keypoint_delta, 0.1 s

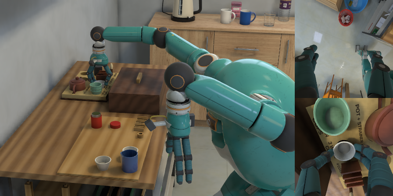R -222 823 2113, 0 100 0, -94 0 35, 46, tips 0 -32 145, 12 31 147, -12 31 147. L 77 632 1056, 0 100 0, -21 0 98, 126, tips 0 75 145, 12 -74 147, -12 -74 147. Base. Camera 876, 0 39 92, 100 0 0

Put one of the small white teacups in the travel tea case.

R500507500486500505514500495t500509498i500492498m500492499 L500500500
